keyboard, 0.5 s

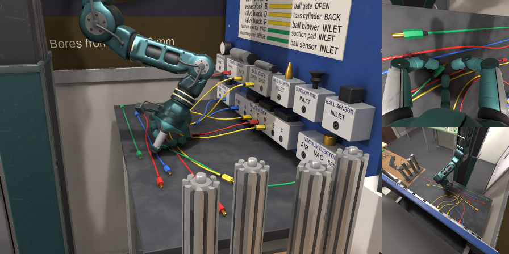R -80 365 881, -35 85 39, 35 -27 90, 30, tips 0 -23 137, 19 11 137, -21 12 136. Base. Camera 375, 0 34 94, 100 -1 0

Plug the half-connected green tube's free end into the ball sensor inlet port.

> d11 f4 s10 x1 middle 1 -1 0
